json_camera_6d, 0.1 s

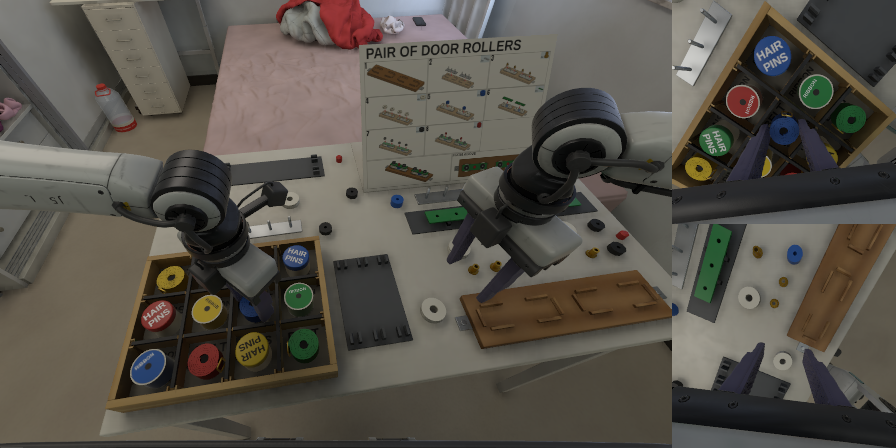R 212 79 468, 0 61 79, 41 72 -56, 62. L -135 128 487, 0 62 79, 81 46 -36, 47. Base. Head 0 52. Camera 510, 0 -62 -79
{"right": {"position": [0.212, 0.079, 0.468], "rotation": [0.910, -0.329, 0.252, 0.414, 0.718, -0.559], "gripper": 0.062}, "left": {"position": [-0.135, 0.128, 0.487], "rotation": [0.589, -0.636, 0.499, 0.808, 0.464, -0.362], "gripper": 0.047}, "base": [0.000, 0.000, 0.000], "head": [0.001, 0.907]}

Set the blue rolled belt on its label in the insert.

{"right": {"position": [0.212, 0.080, 0.468], "rotation": [0.910, -0.328, 0.253, 0.414, 0.718, -0.559], "gripper": 0.062}, "left": {"position": [-0.135, 0.133, 0.494], "rotation": [0.589, -0.637, 0.497, 0.808, 0.464, -0.363], "gripper": 0.041}, "base": [0.000, 0.000, 0.000], "head": [0.001, 0.906]}
